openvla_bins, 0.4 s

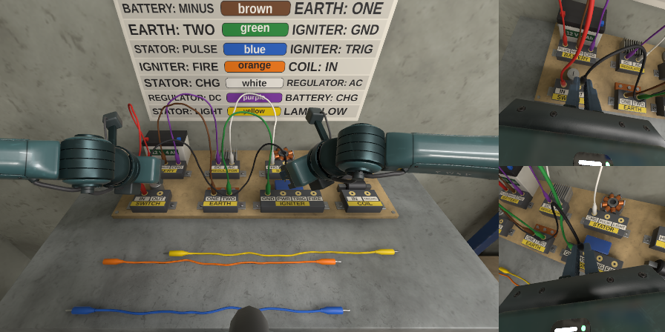R 88 16 532, -34 19 92, 85 -36 39, 10. L -221 19 532, 0 12 99, 100 3 0, 10. Base. Head 0 40. Camera 468, 0 -76 -64

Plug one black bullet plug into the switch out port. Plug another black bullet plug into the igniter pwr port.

128 147 145 132 125 136 0 127 147 145 133 128 122 0 128 128 128 128 128
